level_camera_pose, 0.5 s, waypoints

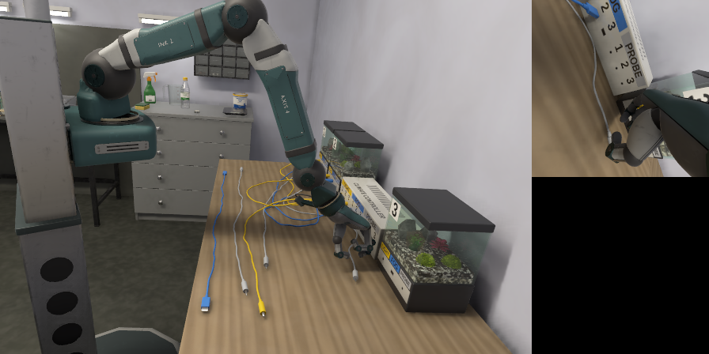R 248 461 706, 12 92 -38, 96 -1 27, 12, tips 17 27 106, 17 66 108, 6 43 74. Base. Camera 491, 3 35 94, 100 -8 0
R562615427512592462596499527012t500500500i500500500m500500500 B500500500

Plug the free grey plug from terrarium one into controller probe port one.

R563615420510592462597499523012t500499501i500500499
